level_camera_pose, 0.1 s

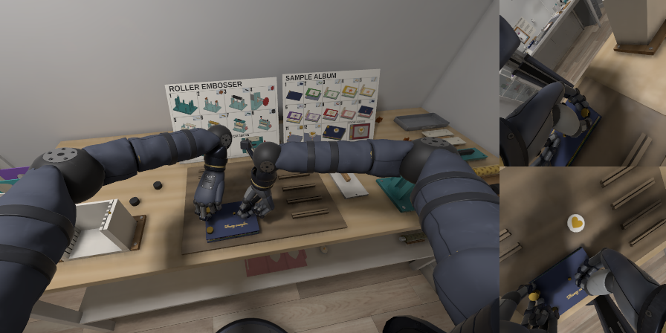R -23 526 318, -63 70 -35, 61 72 34, 0, tips 16 42 124, 24 52 125, 5 47 123, -10 41 60, -21 40 55. L -126 524 330, 0 100 0, 27 0 96, 23, tips 15 -28 124, 24 -66 126, 6 -66 125, -10 -41 61, -22 -39 56. Base. Head -10 46. Camera 574, 0 72 70, 100 0 0
R494631329437570465561572534000t500500500i500500500m500500500r500500500l500500500 L469631332500600500527500596023t500500500i500500500m500500500r500500500l500500500 B500500500 E500500

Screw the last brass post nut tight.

R494632329437570465561572533000t500504498i500499499m501504502 L468631332500600500482500598024r500500502l501500501
